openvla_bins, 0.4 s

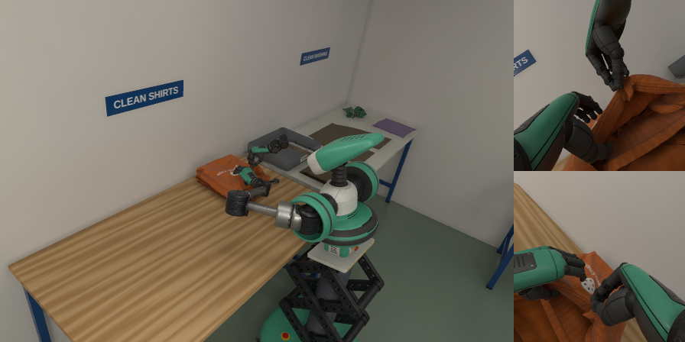R -29 -33 2010, -37 82 43, -91 -42 1, 0, tips 16 37 122, 21 44 124, 6 47 125, -13 47 122, -28 49 109. L -81 34 1988, -50 25 83, 35 93 -6, 53, tips 15 -13 124, 21 -84 126, 4 -80 125, -12 -80 121, -28 -80 109. Base. Camera 1964, 11 -85 -51

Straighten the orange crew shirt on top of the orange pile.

128 128 128 128 128 128 0 128 128 128 128 128 128 128 128 128 128 128 128 128 128 128 126 130 127 128 128 128 107 128 124 128 128 133 128 128 133 128 128 133 128 128 135 128 128 128 128
